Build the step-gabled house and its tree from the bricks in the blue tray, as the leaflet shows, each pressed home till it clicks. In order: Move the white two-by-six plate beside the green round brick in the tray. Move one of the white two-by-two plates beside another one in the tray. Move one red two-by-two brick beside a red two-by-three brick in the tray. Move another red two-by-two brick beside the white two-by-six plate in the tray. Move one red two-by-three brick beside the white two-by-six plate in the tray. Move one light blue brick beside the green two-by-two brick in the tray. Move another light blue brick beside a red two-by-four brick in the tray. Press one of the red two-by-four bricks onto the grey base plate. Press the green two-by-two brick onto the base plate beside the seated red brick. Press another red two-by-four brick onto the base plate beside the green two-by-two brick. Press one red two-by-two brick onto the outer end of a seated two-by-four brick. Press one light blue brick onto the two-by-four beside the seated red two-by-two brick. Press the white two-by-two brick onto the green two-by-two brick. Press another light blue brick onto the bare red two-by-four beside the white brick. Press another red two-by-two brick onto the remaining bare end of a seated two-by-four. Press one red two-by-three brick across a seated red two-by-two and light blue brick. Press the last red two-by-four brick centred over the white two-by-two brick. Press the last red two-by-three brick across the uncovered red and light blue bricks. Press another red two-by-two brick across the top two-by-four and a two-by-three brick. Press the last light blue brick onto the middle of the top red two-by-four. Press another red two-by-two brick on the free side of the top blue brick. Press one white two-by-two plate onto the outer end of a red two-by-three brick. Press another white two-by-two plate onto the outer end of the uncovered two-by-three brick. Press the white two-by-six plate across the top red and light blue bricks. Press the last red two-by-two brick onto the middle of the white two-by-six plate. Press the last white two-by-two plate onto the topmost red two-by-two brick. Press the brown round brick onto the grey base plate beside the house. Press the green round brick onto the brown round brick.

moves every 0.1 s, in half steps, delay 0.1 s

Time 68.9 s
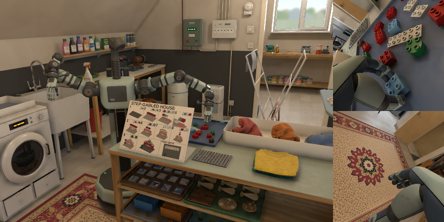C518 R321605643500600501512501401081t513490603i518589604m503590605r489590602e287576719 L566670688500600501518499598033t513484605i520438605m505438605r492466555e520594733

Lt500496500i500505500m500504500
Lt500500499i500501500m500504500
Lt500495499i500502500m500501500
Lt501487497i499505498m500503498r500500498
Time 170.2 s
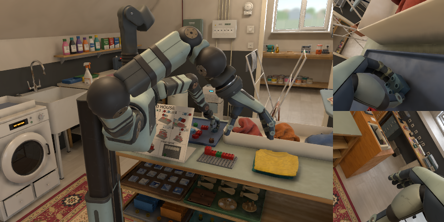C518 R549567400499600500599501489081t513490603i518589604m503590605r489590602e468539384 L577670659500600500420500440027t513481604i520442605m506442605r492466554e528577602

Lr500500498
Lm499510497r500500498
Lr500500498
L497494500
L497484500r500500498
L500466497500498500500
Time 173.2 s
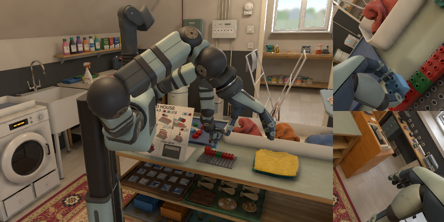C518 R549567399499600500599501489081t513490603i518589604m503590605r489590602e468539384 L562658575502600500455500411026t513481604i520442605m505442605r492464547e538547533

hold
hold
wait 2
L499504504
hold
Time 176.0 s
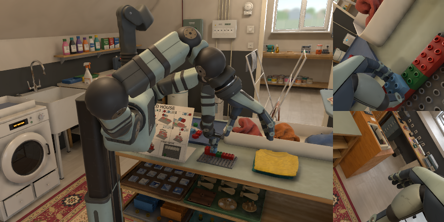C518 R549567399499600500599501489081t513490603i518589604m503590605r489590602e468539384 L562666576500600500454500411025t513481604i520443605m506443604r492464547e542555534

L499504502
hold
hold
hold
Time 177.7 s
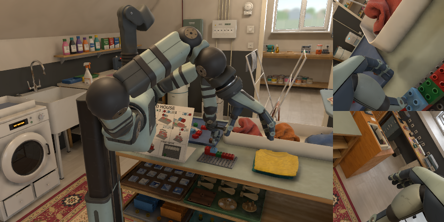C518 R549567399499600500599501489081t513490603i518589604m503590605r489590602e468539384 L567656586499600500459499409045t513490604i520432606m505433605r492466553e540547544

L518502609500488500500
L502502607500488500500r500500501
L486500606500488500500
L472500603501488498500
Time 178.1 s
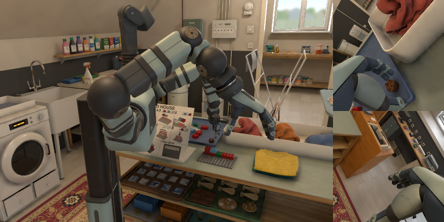C518 R549567399499600500599501489081t513490603i518589604m503590605r489590602e468539384 L570656609499600499468499405044t513489604i520432606m505433605r492466555e541549560

L464500602501488498500
L454502598501488498500e488506558
L447502595501488498500e485508558
L439502589500488500500e481504558
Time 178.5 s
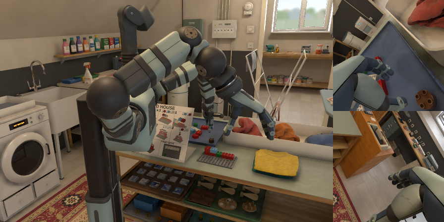C518 R549567400499600500599501489081t513490603i518589604m503590605r489590602e468539384 L561656631499600500477500403044t513489604i520432606m505433605r492466555e539551574

L434500585500488500500
L429500582500488500500
L426500580501488498500
L422500577501486498500
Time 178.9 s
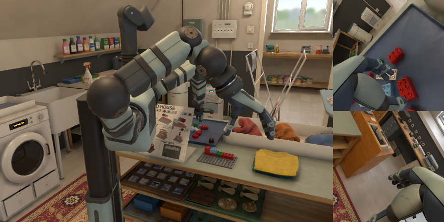C518 R549567400499600500599501489081t513490603i518589604m503590605r489590602e468539384 L547656650499600499485499401044t513489604i520432606m505433605r492466555e533553587

L420500573500486500500
L418500569500488500500
L417502568500488500500
L418506562501488498500
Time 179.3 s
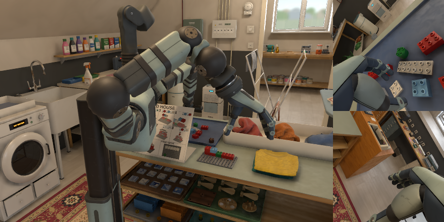C518 R549567400499600500599501489081t513490603i518589604m503590605r489590602e468539384 L530656666500600499495499400044t513489604i520432606m505433605r492466555e525555599

L426510555501490498500
L442518542502492501500
L457526528502492501500
L474526516
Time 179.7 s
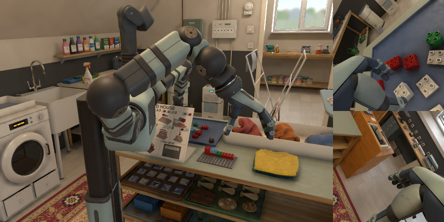C518 R549567400499600500599501489081t513490603i518589604m503590605r489590602e468539384 L516659677500600500502500400044t513489604i520432606m505433605r492466555e519560607

L488522506500498500500
hold
hold
L498500499
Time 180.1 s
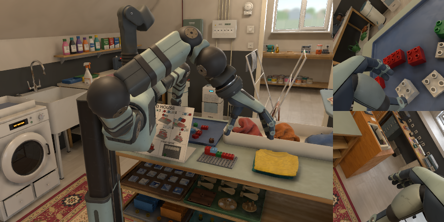C518 R549567400499600500599501489081t513490603i518589604m503590605r489590602e468539384 L514663678500600500504500400044t513489604i520432606m505433605r492466555e518562609

hold
L498502499
hold
L498502496
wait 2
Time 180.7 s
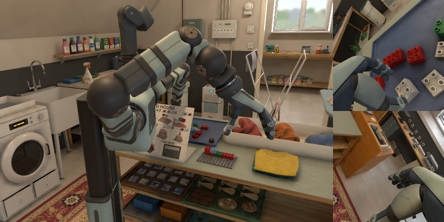C518 R549567400499600500599501489081t513490603i518589604m503590605r489590602e468539384 L514663678499600500504500400044t513489604i520432606m505433605r492466555e518562608

hold
L498510499501500498500
L497520498
L497528498
L498532499
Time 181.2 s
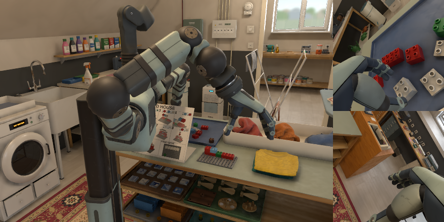C518 R549567400499600500599501489081t513490603i518589604m503590605r489590602e468539384 L514666678500600500504500400044t513489604i520432606m505433605r492466555e517565609

L498526499
L498516499
L498508499
hold
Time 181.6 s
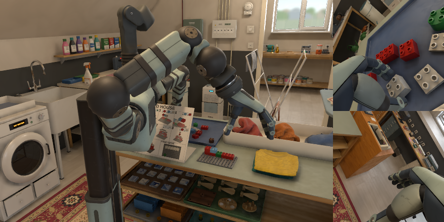C518 R549567400499600500599501489081t513490603i518589604m503590605r489590602e468539384 L514670678500600500504500400044t513489604i520432606m505433605r492466555e517568611

L498502499
hold
Lt500498500i500502500m500502500
Lt500495500i500505500m500505500
hold
Lt500495500i500506500m500505500
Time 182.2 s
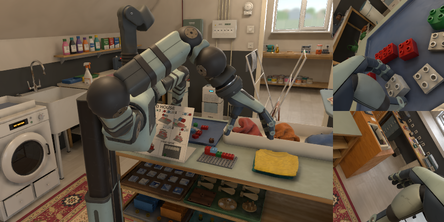C518 R549567400499600500599501489081t513490603i518589604m503590605r489590602e468539384 L514670678500600500504500400037t513486604i520436606m505436605r492466555e517568611

Lt500496500i500506500m500505500
Lt500496500i500506500m500505500
Lt500496500i500506500m500505500
Lt499500500i500502500m501500500
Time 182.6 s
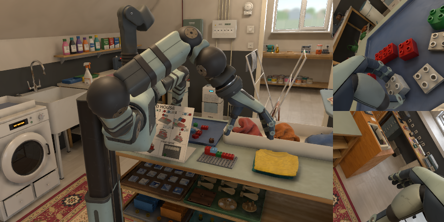C518 R549567400499600500599501489081t513490603i518589604m503590605r489590602e468539384 L514670678500600500504500400029t513483605i520441606m505441605r492466555e517568611

Lt500493499i500504499m500502499r500500499
Lt501485497i499507498m500505498r500500498
Lt502480495i499509497m499508497r500500497
hold
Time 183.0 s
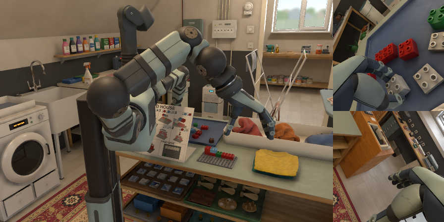C518 R549567400499600500599501489081t513490603i518589604m503590605r489590602e468539384 L514670678500600500504500400027t512482604i520442606m505442605r492466553e517568611

Lt502481495i499511497m500510497r500500498
Lr500500498
Lr500500498
L498498499r500500498
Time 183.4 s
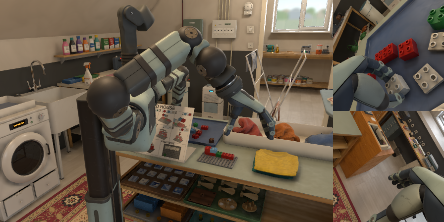C518 R549567400499600500599501489081t513490603i518589604m503590605r489590602e468539384 L514670678500600500504500400026t512481604i521443605m506442605r492466551e517568611

L498490499
L500476497t503481495m499509497r500500498
L507458490
L520442480500502500500
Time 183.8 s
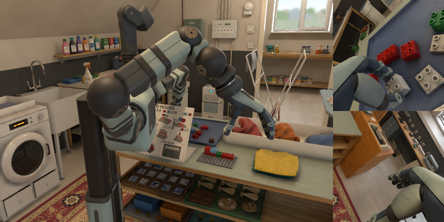C518 R549567400499600500599501489081t513490603i518589604m503590605r489590602e468539384 L514666678500600500504500400026t513482605i521443605m505442605r492466549e518563609

L542444459r500499499
L563454440500502500500
L571470428500504500500
L575484423500506500500
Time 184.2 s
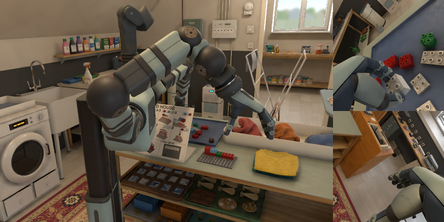C518 R549567400499600500599501489081t513490603i518589604m503590605r489590602e468539384 L524655668500600500502500400026t513482605i521443605m505442605r492465548e525553598

L574494420500506500500r500499499
L572500421500506500500e538484434
L571502418498508499500e536488432
L568504416498510499500e531488433
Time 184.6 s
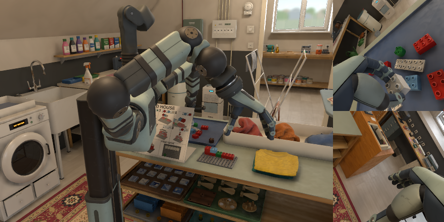C518 R549567400499600500599501489081t513490603i518589604m503590605r489590602e468539384 L541654651500600501498501400026t513482605i521443605m505442605r492464547e533550584

L566502415500510500500e525488434
L563502412500510500500
L560502410500512500500
L558502409500514500500
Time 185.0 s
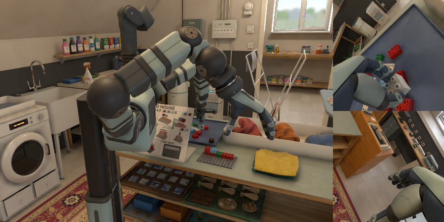C518 R549567400499600500599501489081t513490603i518589604m503590605r489590602e468539384 L555654632501600500490500401026t513482605i521443605m505442605r492464547e539548570

L552502407498514499500
L547502403498514499500
L542502400498514499500
L534502399500516500500
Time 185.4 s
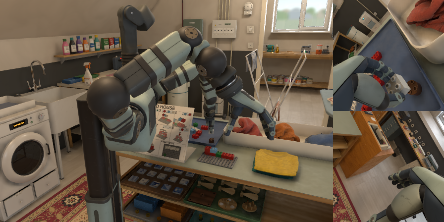C518 R549567399499600500599501489081t513490603i518589604m503590605r489590602e468539384 L567654611501600500479500402026t513482605i521443605m505443605r492464547e540547556

L526502395501518498500
L516502396500518497500
L505502400498516499500
L495504410500514500500
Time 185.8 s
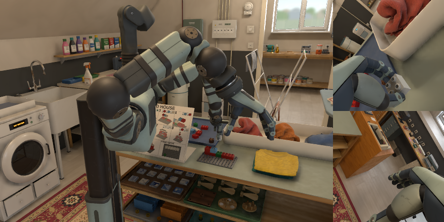C518 R549567399499600500599501489081t513490603i518589604m503590605r489590602e468539384 L572654588502600500467501406026t513482605i521443605m505443605r492464547e539545541

L488510427500514500500
L485518445498512499500
L491520469498508499500
L495520486
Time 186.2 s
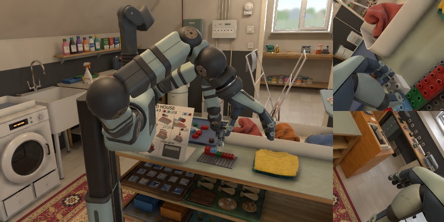C518 R549567399499600500599501489081t513490603i518589604m503590605r489590602e468539384 L570656573503600500458501409026t513482605i521443605m505443605r492464547e538547532

L497514498499502502500
hold
hold
hold
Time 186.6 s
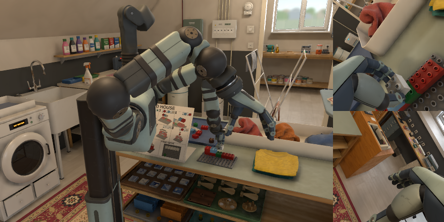C518 R549567399499600500599501489081t513490603i518589604m503590605r489590602e468539384 L570658572502600499457500410026t513482605i521443605m505443605r492464547e538548532

hold
hold
L499502504501500498500
L498502506
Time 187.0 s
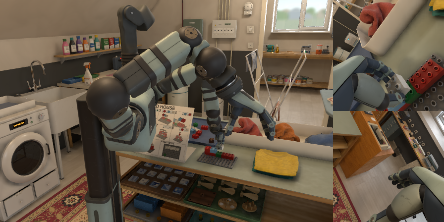C518 R549567399499600500599501489081t513490603i518589604m503590605r489590602e468539384 L570658572502600500457501410026t513482605i521443605m505443605r492464547e538548532

hold
hold
hold
L499508502499502504500
L499514502500504510500
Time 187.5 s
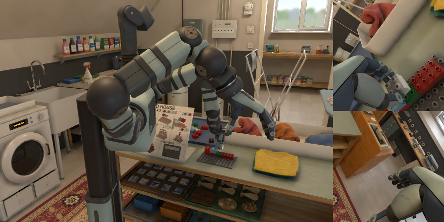C518 R549567399499600500599501489081t513490603i518589604m503590605r489590602e468539384 L569658572501600500456500410026t513482605i521443605m505443605r492464547e538548532

L499520502500504507500
L496522502t501480494r500499500
L498518503
L499514502
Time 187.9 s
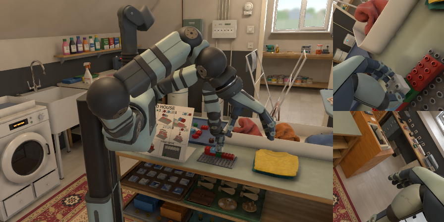C518 R549567399499600500599501489081t513490603i518589604m503590605r489590602e468539384 L569662572498600500455499411026t513481604i521443605m505442605r492464547e540551533

L498514503
L496514502
hold
hold
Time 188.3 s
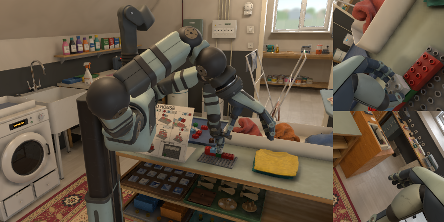C518 R549567399499600500599501489081t513490603i518589604m503590605r489590602e468539384 L569664572498600500455499411026t513481604i521443605m505442605r492464547e541553533

hold
L499510502t503473491i497515496m500512496
L497516500t503470489i497516495m500513495
L497520500
L497522500m499513495
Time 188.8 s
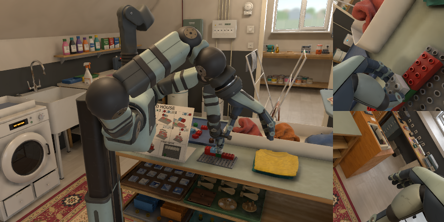C518 R549567399499600500599501489081t513490603i518589604m503590605r489590602e468539384 L569665572498600500455500411025t513481604i519443605m506443605r492464547e541554533

L497520500
L497518500
L497510500499500502500
L498504503
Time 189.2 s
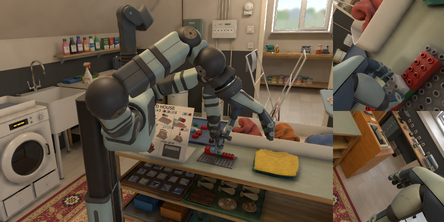C518 R549567399499600500599501489081t513490603i518589604m503590605r489590602e468539384 L569665572499600501455500411025t513481604i519443605m505443605r492464547e541555533

hold
hold
hold
L498504503t502484496i499508498m500507498
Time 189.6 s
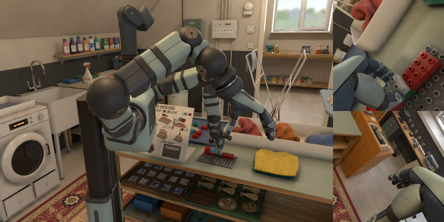C518 R549567399499600500599501489081t513490603i518589604m503590605r489590602e468539384 L569665572498600500455500411026t513481604i519443605m505443605r492464547e541554533

Lt500501500i500501500m500501500
L498502503i500499500m500499500
hold
L497500500t500499500i500499500m500499500
L499498502t500500499i500499500m500499500
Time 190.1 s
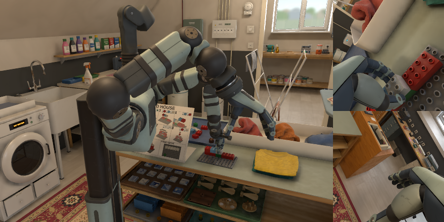C518 R549567399499600500599501489081t513490603i518589604m503590605r489590602e468539384 L569665573498600500455499411030t513484604i519442605m505442605r492464547e541554533

L499488502t500504500i500495500m500495500
L501476506500498500500t500507500i500491500m500491500r500501504
L504468522500488500500
L509464546500474500500t500503500r500501504
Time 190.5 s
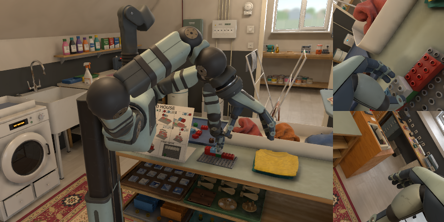C518 R549567399499600500599501489081t513490603i518589604m503590605r489590602e468539384 L570661573498600500456499410041t512488604i519435606m505435605r492464549e540550534

L510474569500466500500t501500500m500499500r500501504
L509490587500464500500t500499500r500501504
L500500596501462498500
L489502598501462498500r500501502
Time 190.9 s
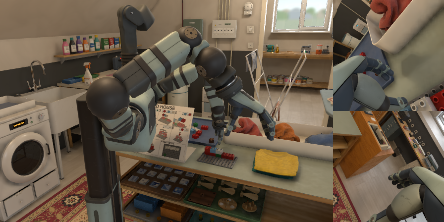C518 R549567399499600500599501489081t513490603i518589604m503590605r489590602e468539384 L572656589498600500480499402045t513490604i519432606m505432605r492466554e541549545

L475502600501462498500i501500500
L462502601500462500500
L448502596500464500500
L436500592501464498500
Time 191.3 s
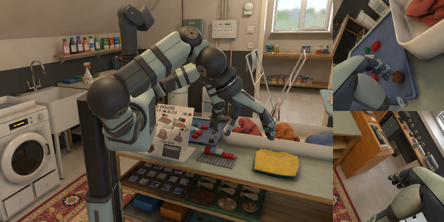C518 R549567399499600500599501489081t513490603i518589604m503590605r489590602e468539384 L566656610499600499509499400044t513489604i520432606m505433605r492466555e542551560

L428500586501466498500
L420500580501468498500
L416502573500472500500
L409502568502474501500
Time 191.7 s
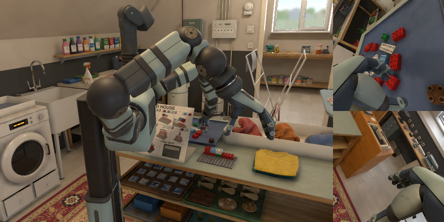C518 R549567400499600500599501489081t513490603i518589604m503590605r489590602e468539384 L550656628500600499533499406044t513489604i520432606m505433605r492466555e538550574

L406500563503476500500
L405500557501476498500
L403500553500478500500
L399500551500482500500
